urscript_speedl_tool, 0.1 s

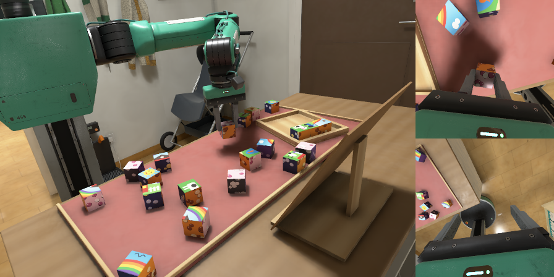R -500 55 373, 0 100 0, -89 0 -46, 110. L 24 306 770, 1 100 1, -98 1 -21, 39. Base. Camera 385, -4 41 91, 99 11 0

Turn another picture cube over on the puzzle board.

speedl(in_tool([0.000, 0.000, 0.000, 0.00, 0.00, 0.00]), a=5) # right
rq_move(0) # right
speedl(in_tool([0.010, -0.002, -0.047, 0.02, 0.58, 0.00]), a=5) # left
rq_move(174) # left
set_base([0.000, 0.000, 0.00])
